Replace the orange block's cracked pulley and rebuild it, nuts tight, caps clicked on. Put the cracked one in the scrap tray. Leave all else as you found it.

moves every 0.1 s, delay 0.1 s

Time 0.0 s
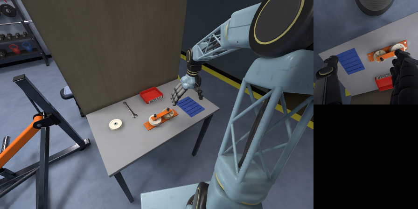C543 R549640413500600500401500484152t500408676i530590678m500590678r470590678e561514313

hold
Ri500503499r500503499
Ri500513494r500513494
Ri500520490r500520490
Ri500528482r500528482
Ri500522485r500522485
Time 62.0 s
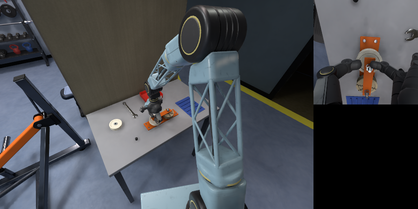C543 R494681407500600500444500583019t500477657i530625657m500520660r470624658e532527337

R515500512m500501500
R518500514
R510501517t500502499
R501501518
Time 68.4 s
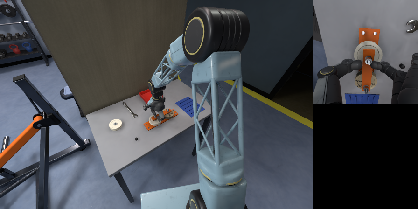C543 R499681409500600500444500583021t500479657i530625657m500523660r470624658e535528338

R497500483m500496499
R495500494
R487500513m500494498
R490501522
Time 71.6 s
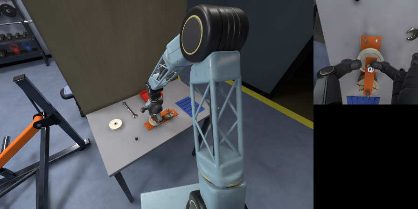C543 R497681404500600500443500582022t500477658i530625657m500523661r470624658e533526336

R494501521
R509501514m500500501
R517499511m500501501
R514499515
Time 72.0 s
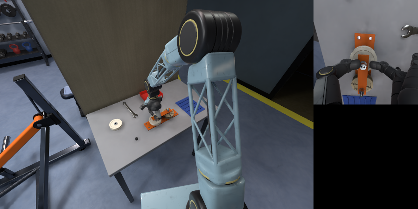C543 R496681411500600500444500583021t500475659i530625657m500520660r470624658e532529340

R505501518t500503499
R500500516t500504499
R505500502
R511499487t500504499
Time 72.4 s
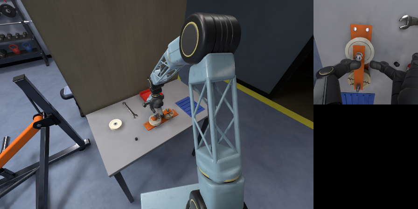C543 R498681417500600500443500582021t500476658i530625657m500520660r470624658e534531343

R504499480t500502499
R490499483t500500499
R487501491t500499500
R494500496
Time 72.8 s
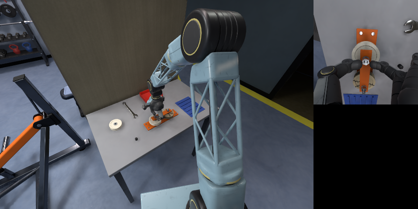C543 R498681410500600500444500583019t500479657i530625657m500520660r470624658e535528339

hold
hold
hold
hold
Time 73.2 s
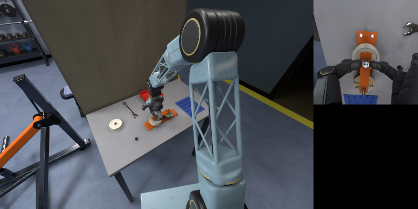C543 R497681410500600500444500583019t500478658i530625657m500520660r470624658e534528339

hold
R500496501500501500500
R499493502500502500500t500502500m500498500
Rt500505500m500495500
Rm500495500
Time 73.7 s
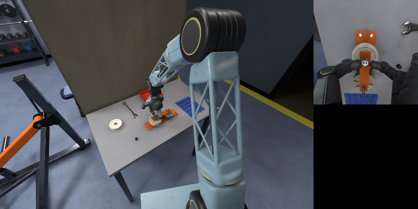C543 R497679411500600500445500583018t500478658i530625657m500520660r470624658e534528338

Rt500504500m500495500
Rt500499500m500495500
Rm500495500
Rt500500499m500499500
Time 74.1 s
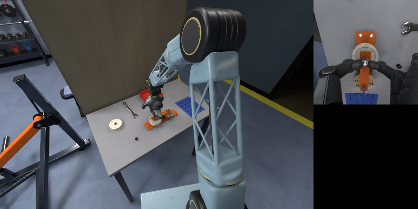C543 R497679410500600500445500584010t500480658i530625657m500514660r470624658e534528338

Rt500503499i500498502m500497498r500500499
Rt500504498i500494505m500497497r500497502
Rt500504499i500493506m500496498r500496504
Ri500494505r500497502
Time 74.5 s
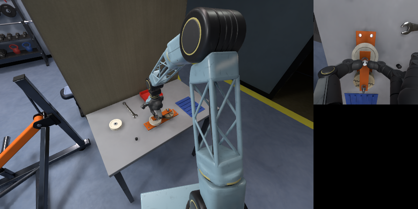C543 R497679410500600500445500584010t500480658i530622660m500513660r470619662e534528338

Ri500493505r500499500
Ri500494504r500499501
R500500500500503500500i500495504r500494504
R500500500500516500500i500495503
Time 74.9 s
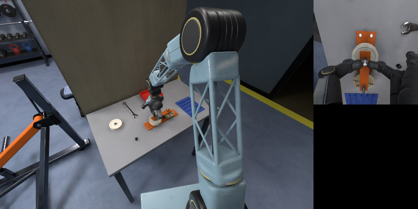C543 R497679410500600500445500584010t500480658i530613666m500513660r470617663e534528338

R500501500500530500500r500497502
R500501500500539500500t500504498m500495497r500496502
R500501500500538500500i500496502m500494497r500495503
R500501500500524500500t500505498i500495503m500493497r500493504
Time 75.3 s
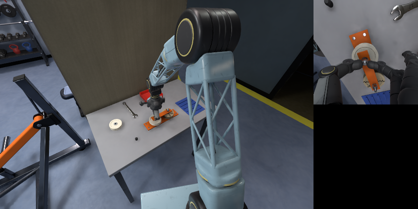C543 R497679410500600500485500599010t500481658i530609668m500513660r470610668e530527337

R500500500500507500500i500493504m500492496r500492504
R499500500500486500500t500506497i500493504r500492504
R499500500500471500500i500493504r500493504
R499500500500463500500i500493503r500494503
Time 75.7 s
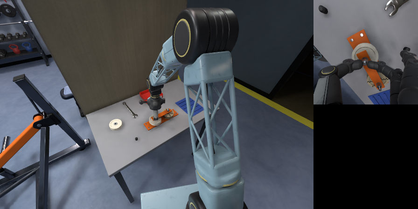C543 R497679410500600500492500600009t500481658i530603672m500513660r470602672e529527336

R499500500500461500500
R499500500500462500500i500496502r500496502e518502506
R499500500500462501500
R500500500500462501500
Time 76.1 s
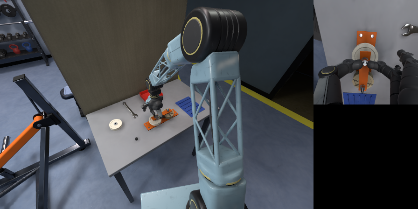C543 R497679410500600500437500577009t500481658i530596675m500513660r470596675e534528338

R500500500500462501500
R500500500500462500500
R500500500500464500500
R500499500500472500500
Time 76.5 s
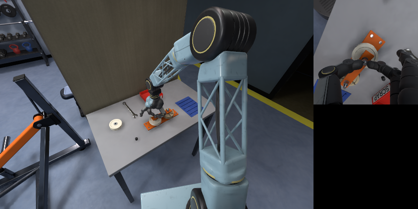C543 R497679410500600500408500539009t500481658i530595676m500513660r470595676e541529341

R500498500500481500500
R500497500500487500500
R500497500500490500500
hold
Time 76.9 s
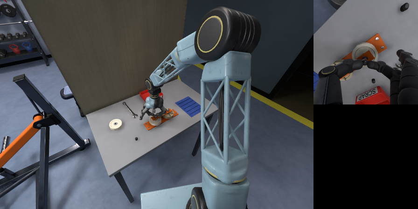C543 R497678410500600500400500506009t500481658i530595676m500513660r470595676e545529341

R500499500500498500500
hold
hold
hold
R500493500
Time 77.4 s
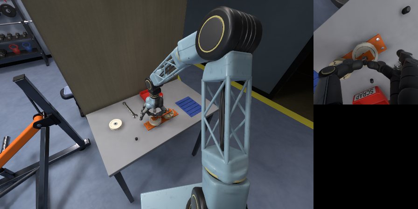C543 R497677410500600500400500503009t500481658i530595676m500513660r470595676e545529341

R500485501
R497479503500503501500
R493481508500508501500
R483497519500520503500
